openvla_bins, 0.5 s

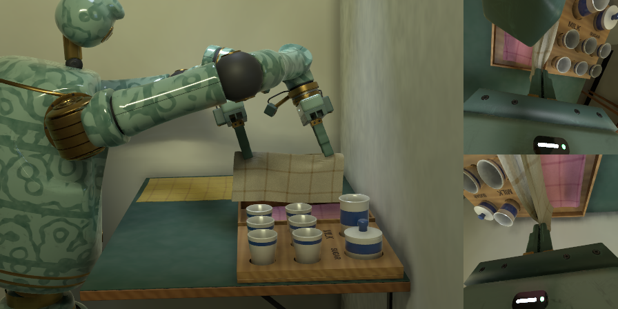R 211 -8 1449, 36 93 -7, 2 6 100, 2. L 34 -2 1449, 30 95 -6, -3 -5 -100, 2. Base. Camera 467, -4 -98 -21

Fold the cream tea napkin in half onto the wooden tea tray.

150 146 103 123 128 128 0 150 147 104 120 128 128 1 128 128 128
